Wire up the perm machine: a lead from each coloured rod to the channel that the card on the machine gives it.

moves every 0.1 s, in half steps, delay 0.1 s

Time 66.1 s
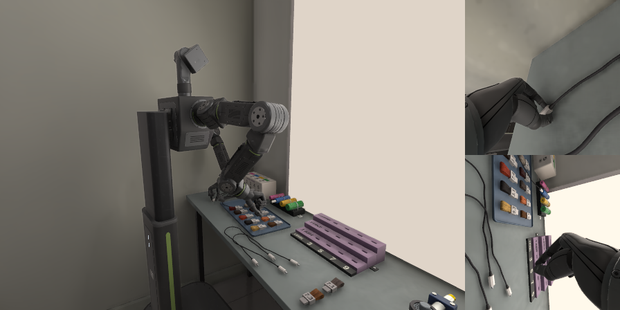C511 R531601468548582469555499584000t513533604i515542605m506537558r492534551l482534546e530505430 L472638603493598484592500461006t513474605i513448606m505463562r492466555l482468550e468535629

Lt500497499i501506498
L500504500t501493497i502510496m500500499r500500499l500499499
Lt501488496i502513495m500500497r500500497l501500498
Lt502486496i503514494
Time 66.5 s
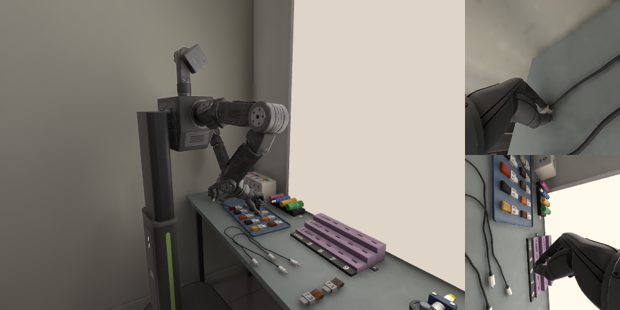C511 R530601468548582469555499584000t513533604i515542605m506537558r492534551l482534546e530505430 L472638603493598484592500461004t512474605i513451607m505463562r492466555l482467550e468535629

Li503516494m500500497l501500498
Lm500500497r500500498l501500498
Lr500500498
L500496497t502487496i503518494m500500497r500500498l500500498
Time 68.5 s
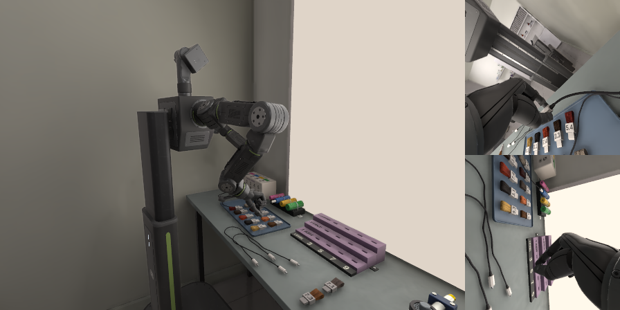C511 R531601468548582469555499584000t512533604i515542605m506537558r492534551l482534546e530505430 L510602583496595469576523560003t514472605i516452606m505462553r492464547l482465543e476522627

L572508494501418498500e469534517
L572514494504420498500e463542515
L571520493505420496500
L569528492509420497500
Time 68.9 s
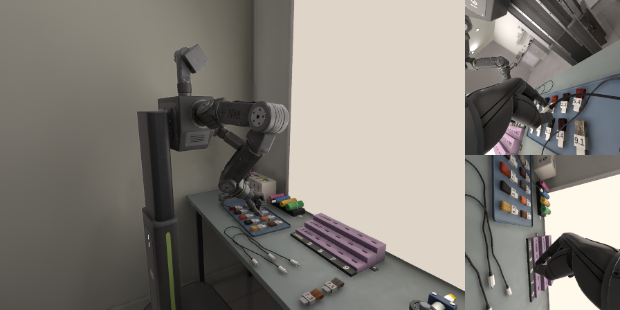C511 R531601468548582469555499584000t512533604i515542605m506537558r492534551l482534546e530505430 L523604581510595472541522589003t514472605i516452606m505462553r492464547l482465543e471527630

L567534491511418498500
L567540488514420500500t503485495e504508491
L564548486516422501500e517506480
L561554482519426504500e533504467
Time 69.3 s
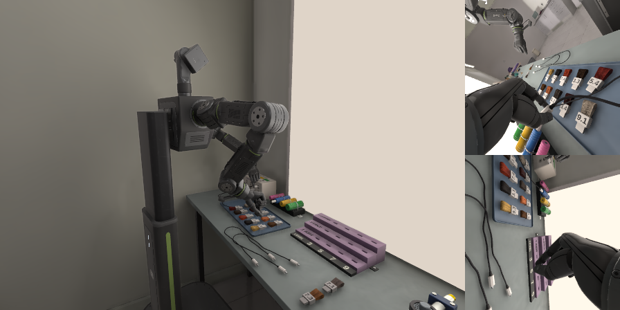C511 R530601468548582469555499584000t512533604i515542605m506537558r492534551l482534546e530505430 L535610580520597486497515599003t514472605i516452606m505462553r492464547l482465543e469531630

L552562478523432506500e543504452
L543562477520446507500e546508444
L530558475514462505500e537520443
L518550478508478503500e523528453
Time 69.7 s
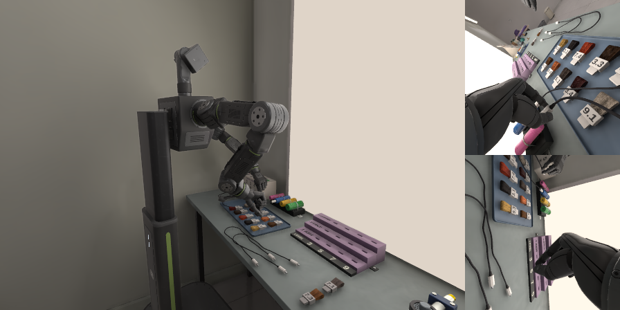C511 R531601468548582469555499584000t512533604i515542605m506537558r492534551l482534546e530505430 L544621577517598504461503592003t514472605i516452606m505462553r492464547l482465543e476532623

L507538483504488501500e510528465
L501524488e503520478
Lt503489497i499513496m500500499e502510487
L497504498t502493498i499509497m501500500
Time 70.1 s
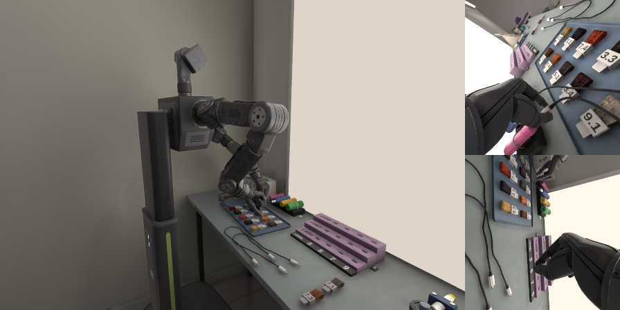C511 R531601468548582469555499584000t512533604i515542605m506537558r492534551l482534546e530505430 L546627574515599508454500589003t514472605i516452606m505462553r492464547l482465543e478536616

Lm500500501r499500501l500501501
Lt500492498i501508497m500501502
Lr500500502
L499498502500502500500
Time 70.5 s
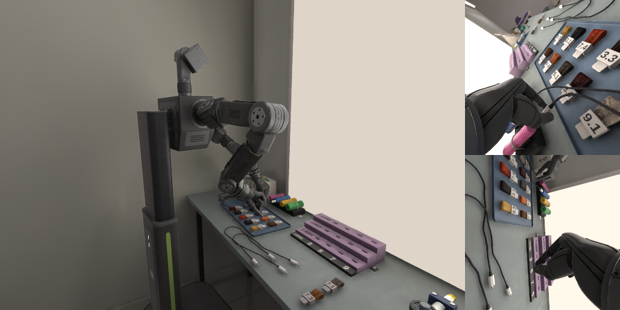C511 R531601468548582469555499584000t512533604i515542605m506537558r492534551l482534546e530505430 L546627574516598508454500589004t515474605i513452606m505463554r491464548l481465544e479536616

L508500506501510498500
L519500511502516497500
L522502513502518497500
L521500512t500490497i501510497
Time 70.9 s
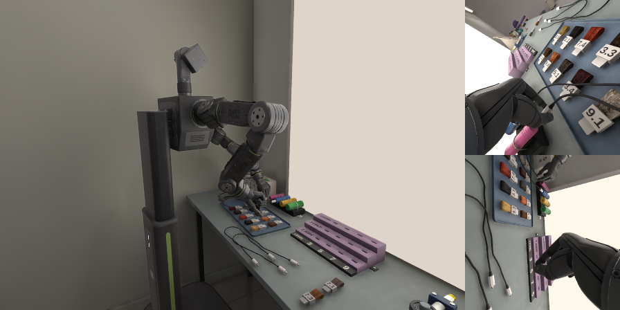C511 R530601468548582469555499584000t512533604i515542605m506537558r492534551l482534546e530505430 L548628575517598508459500591004t514473605i513451606m505463555r492464549l481466544e478538615

L516500509500508497500t501488496i502511496r500500499
L511498508t500487496i502512496m500499499
L510498507501506498500t500492498i501509498
L508498506502506497500
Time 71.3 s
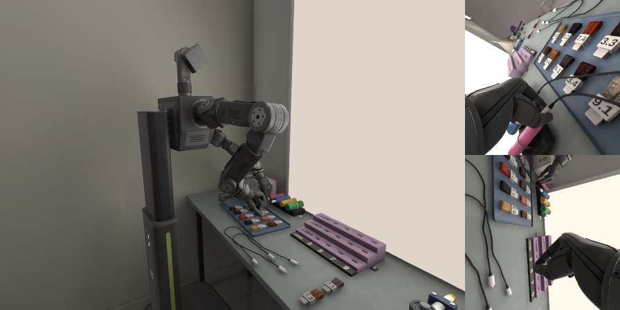C511 R531601468548582469555499584000t512533604i515542605m506537558r492534551l482534546e530505430 L551628577518598507464500593003t514473605i513451606m505463554r492464548l481466544e478542611

L504500505508506486500i501509497m500500501l501500500
L500500503514502473500t500491498i502510497r500500501
L496500502519500462500t499489497i502511496
L496498499523498457500t499488496i502512496m500500499r500500499
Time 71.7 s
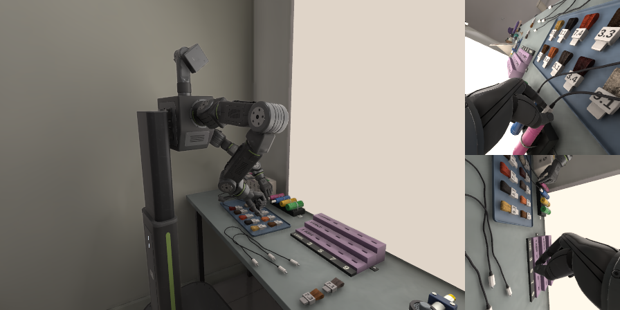C511 R530601468548582469555499584000t512533604i515542605m506537558r492534551l482534546e530505430 L552628577527596511467498594004t515473605i513452606m505462555r492464549l482466544e478542611

L493498495521500456500t499487496i502513495l500500499
L493498495521500456500t498486495i502515494m500500498e553426481
L494498498521500456500t498484495i502516494l500499499e549444468
L492502504523498457500t498485495r499499499e524478476
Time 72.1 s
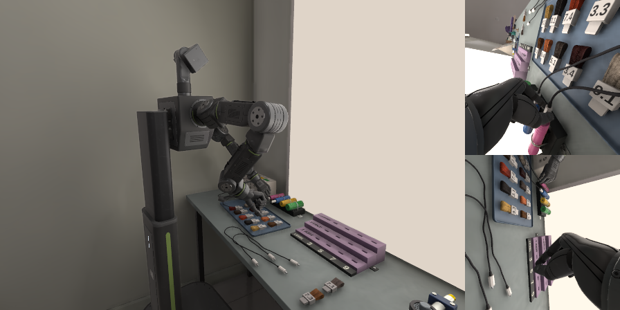C511 R531601468548582469555499584000t512533604i515542605m506537558r492534551l482534546e530505430 L552628576550584522466496594003t515473605i513452606m505462553r492464548l482466543e482534614

L493502507524496456500e500510490
Rt500503498 L494500505523498457500e484532501
L497500508516498470500e481532506
L503498509e487524505
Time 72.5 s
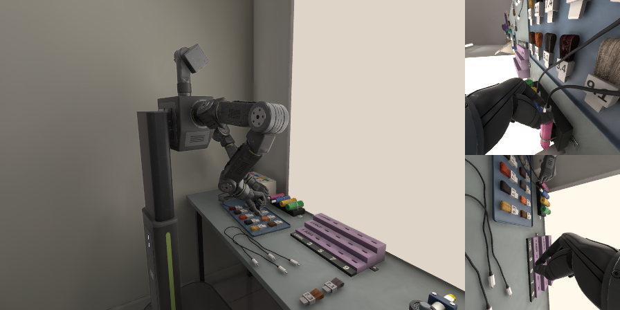C511 R530601468548582469555499584000t512533604i515542605m506537558r492534551l482534546e530505430 L552628577568566532463492593003t515472605i513452606m505462553r491464547l482465543e484533611

Le489512505
hold
Lt496486495i503517493
hold
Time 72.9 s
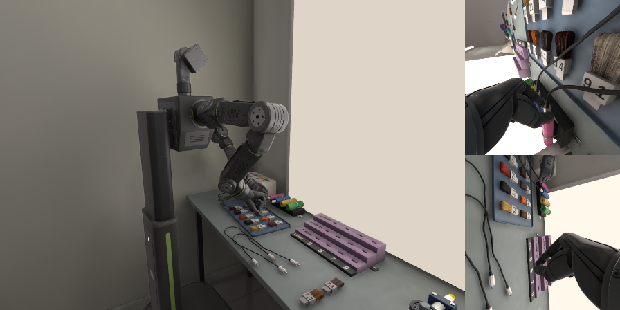C511 R530601468548582469555499584000t512533603i515542605m506537558r492534551l482534546e530505430 L552628577570563534463492592003t515472605i513452606m505462553r491464547l482465543e481536612

hold
hold
hold
hold
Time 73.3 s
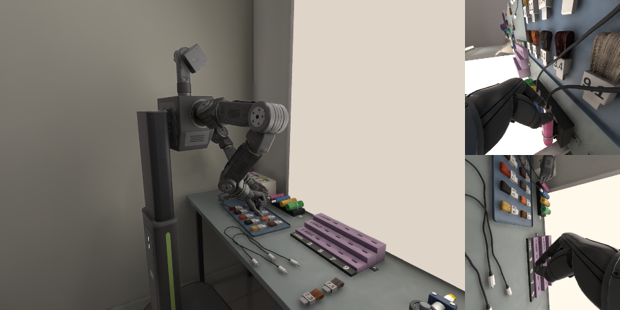C511 R530601468548582469555499584000t512533603i515542605m506537558r492534551l482534546e530505430 L552628577570563534463492592003t515473605i513452606m505462553r491464547l482465543e481536612

L508498510501500498500t497478491i504522490
L511498512t498474489i505525487e495508504
L516498516501502498500i505526487e491512506
Rt501504499 L517496517e488514506
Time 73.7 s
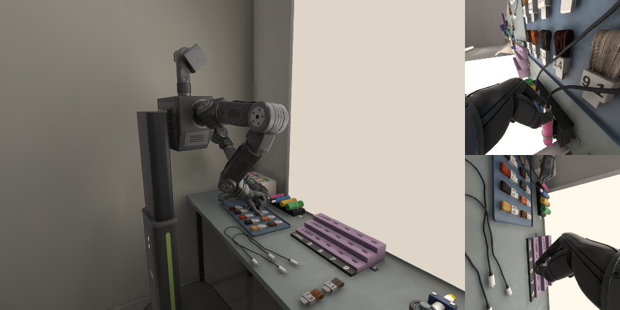C511 R530601468548582469555499584000t512533603i515542605m506537558r492534551l482534546e530505430 L553628577570563534463491593002t515472604i514452606m505462553r491464547l482465543e481536612

hold
hold
hold
Rt500504499
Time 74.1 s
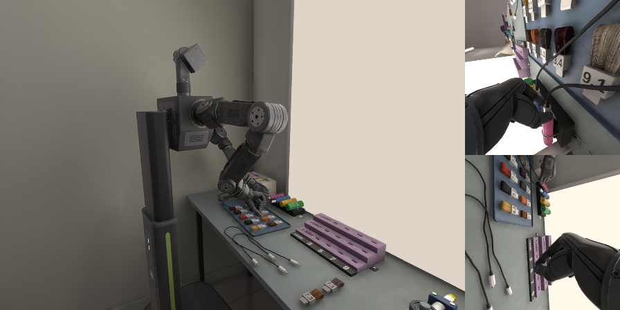C511 R530601467548582469555499584000t513533603i515542605m506537558r492534551l482534546e530505430 L553628578570563533464491593002t515472604i514452606m505462553r491464547l482465543e480538613

hold
hold
L506498509t496479491i504525488
L501498506t495481493i503523490e498504503
L496498502501496498500t495483494i503521491e493506507
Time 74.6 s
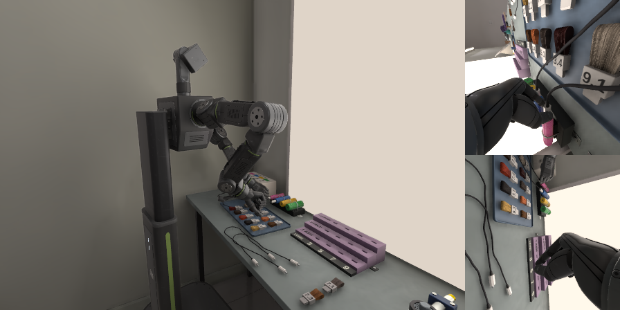C511 R530601467548582469555499584000t512533604i515542605m506537558r492534551l482534546e530505430 L553628578570563533464491593002t515471604i514452606m505462553r491464547l482465543e480538613

L493498500t495484494i503520491
L493498500
Lt497485495i503519492
hold
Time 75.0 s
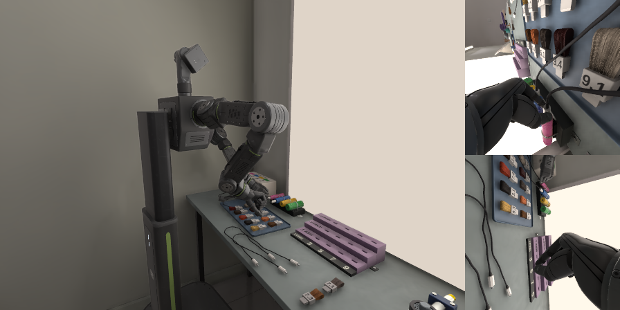C511 R531601468548582469555499584000t512533604i515542605m506537558r492534551l482534546e530505430 L553628578570563534463491592002t513472604i513451606m505462553r491464547l482465543e479539614

Lt498486495
hold
Li504518493
Lt499493498i502509497
L499496502t500501500i499500500e493506503
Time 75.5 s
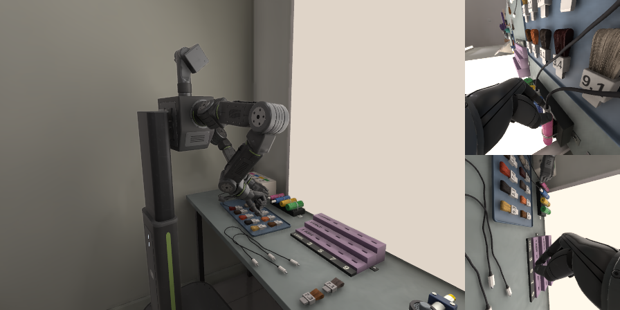C511 R531601468548582469555499584000t512533604i515542605m506537558r492534551l482534546e530505430 L553628578570562534463491592003t512472605i515451606m505462553r491464547l482465543e479539614

Li494499500e493510503
Lt500502500i498499499
L497496500t500502500i499499499e491510506
L496494499t500503500i499498499e490508508
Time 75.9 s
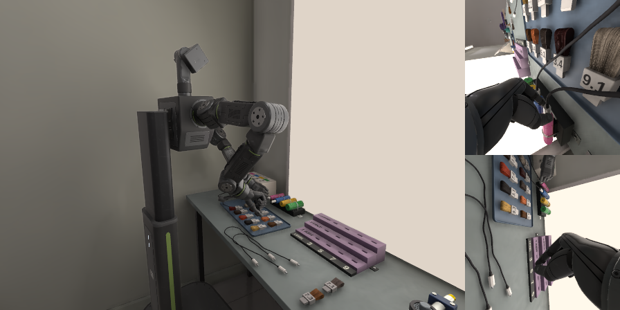C511 R530601468548582469555499584000t512533604i515542605m506537558r492534551l482534546e530505430 L553628578570562535462491592005t513474605i514449607m505462553r491464547l482465543e478539615

L488486496497496498500t500507500i498491499m500501503r500502502l500502502e484506516
L482470495493488493500t500505500i499493499m500502504r500501502l500501502e478504524
L466450493489474488500t500503500i499495500m500501506r500502506l501502505e465506539
L445428488485458482500m500500505r500500504l500500503e448516547
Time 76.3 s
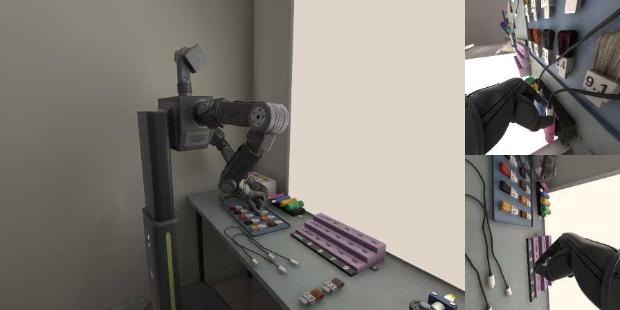C511 R531601468548582469555499584000t512533604i515542605m506537558r492534551l482534546e530505430 L552626577570562535460493591013t513479605i513443605m505463555r491465548l482466544e475540617

L425422482483446483500i500501500m500500503l500500502e443526540
L410428476481438485500m500500502r500500502l500500501e444538522
L409448473481434489500m500500502l500500501e441560498
L413468474479432492500r500500502e428588474
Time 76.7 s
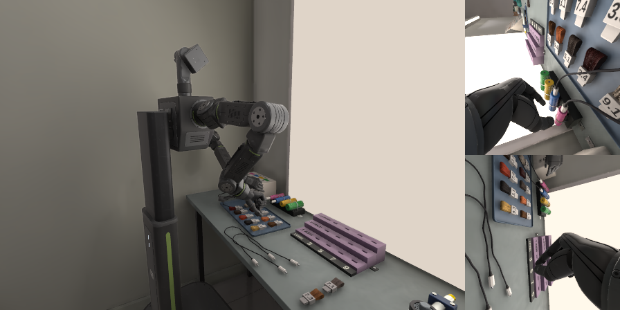C511 R530601468548582469555499584000t512533604i515542605m506537558r492534551l482534546e530505430 L541614575564560548437506577014t513480605i513442605m505464560r491465553l481466547e467544624

L424486486478432500500m500500502l501500501e417598462
L433498502479436505500r500500501l501500501e416592456
L437504524480440515500e417576462
L435510540480442522500m500499501r500501501l500500501e407568462
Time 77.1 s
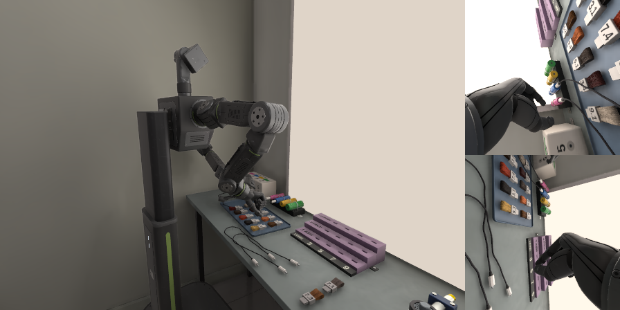C511 R531601468548582469555499584000t512533604i515542605m506537558r492534551l482534546e530505430 L527610572543566561413514546014t513480605i513442605m506464562r491465554l482467549e454558619

L429510553477446530500e381570454
L418508565472450534500e357568439
L405504573465452532500e340560425
L390500577462452527500e337546413
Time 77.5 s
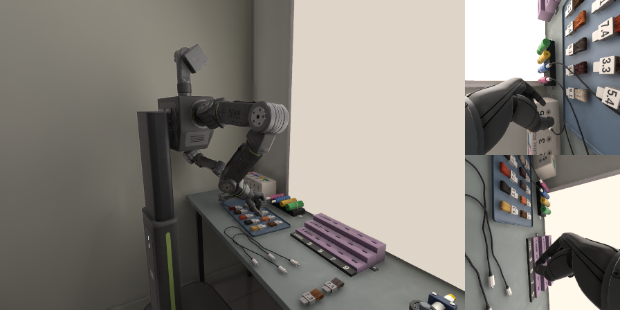C511 R531601468548582469555499584000t512533604i515542605m506537558r492534551l482534546e530505430 L515612580511580559401503515014t513480605i513442605m506463563r491466555l482467549e435570612

L375498574461452521500e337530401
L364494566464452516500e343512390
L360494554469454513500e359498384
L367494541478456511500e380486385
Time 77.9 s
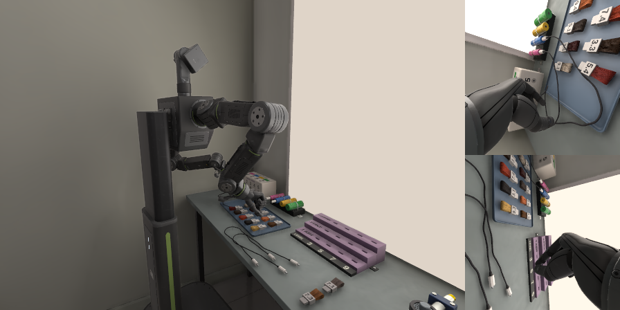C511 R530601468548582469555499584000t512533604i515542605m506537558r492534551l482534546e530505430 L495612591485591538401489488014t513480605i513442605m506463563r491466555l482467549e408576597

L387496529484462509500e411482401
L417496518491472506500e441482424
L450498509495482504500e467488453
hold
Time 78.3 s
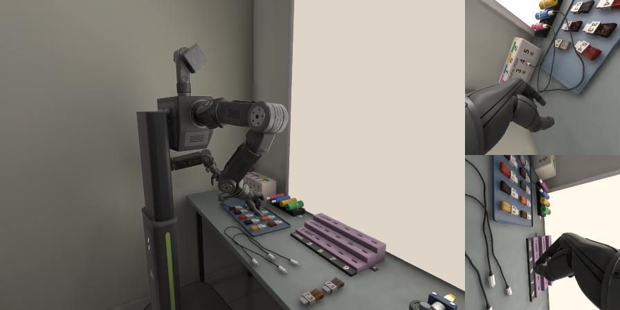C511 R530601468548582469555499584000t512533604i515542605m506537558r492534551l482534546e530505430 L475611596474594522407482468014t513480605i513442605m506463563r491466555l482467549e390573581

hold
L499500502
hold
hold
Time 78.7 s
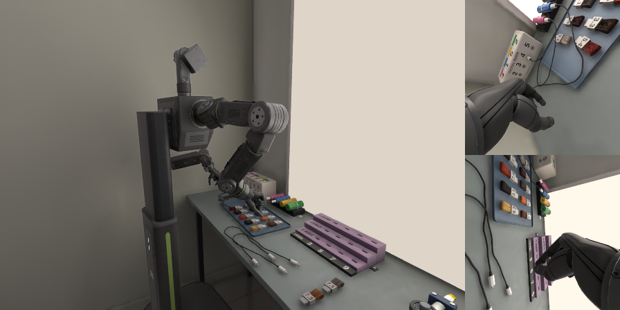C511 R530601468548582469555499584000t512533604i515542605m506537558r492534551l482534546e530505430 L472611597472594520408480465014t513480605i513442605m506463563r491466555l482467549e388572578

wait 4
L499502502 B499504504
B496514514
B494524525
L493500507 B493527527
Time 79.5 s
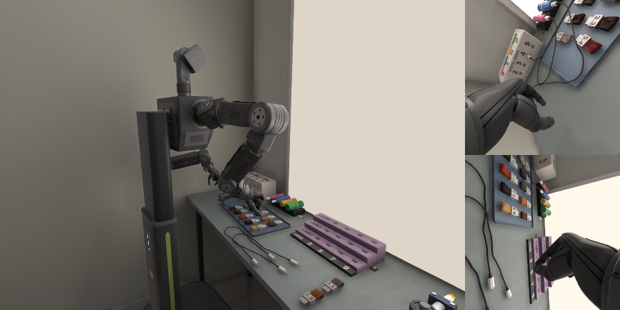C511 R530602470549582470553499585000t512533604i515542605m506537558r492534551l482534546e529505433 L470611598471594520409480463014t513480605i513442605m506463563r491466555l482467549e386572578

B496518517
hold
hold
hold
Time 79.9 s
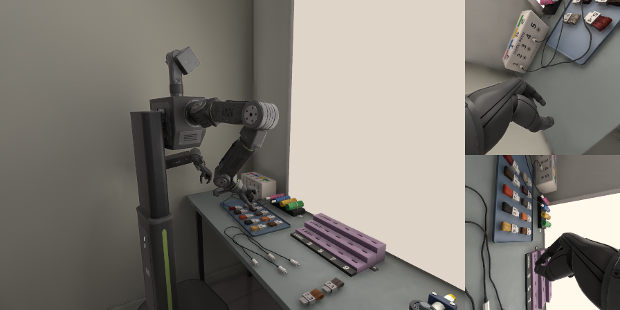C511 R524600482551581472549500587000t512533604i515542605m506537558r492534551l482534546e528505443 L458612607472594518411481459014t513480605i513442605m506463563r491466555l482467549e377572581

hold
hold
hold
hold
